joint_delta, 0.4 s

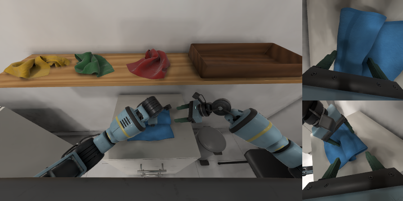R joints 59 48 -46 105 -93 53 -41, 505 -151 842, 23 74 -63, 95 -30 -1, 77. L joints 64 2 -54 90 16 -99 -32, 519 -3 787, 34 1 -94, -94 -5 -34, 92. Torso joints 419. Base. Head 0 49. Camera 186 0 1323, 66 0 -75, 0 -100 0

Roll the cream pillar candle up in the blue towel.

L506489520470538485483491 B500500500 E500499
